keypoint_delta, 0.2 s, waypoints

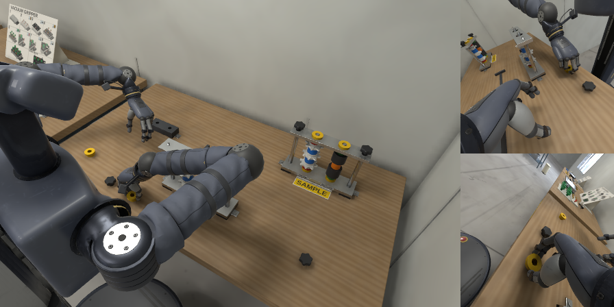R -307 825 652, 0 100 0, -86 0 51, 32, tips 15 22 124, 24 69 126, 7 68 125, -10 40 62, -21 39 55. L -330 745 885, -19 94 -28, -82 1 58, 74, tips 15 -2 125, 24 -91 126, 6 -91 126, -10 -40 66, -21 -39 60. Camera 849, 3 69 73, 100 -4 0

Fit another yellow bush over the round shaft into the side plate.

R500500500488500508513500493t500508499i499495499m500497499r500501497l500501498 L500500500496500502504500497t500501500i500500500m500500500r500500500l500500500
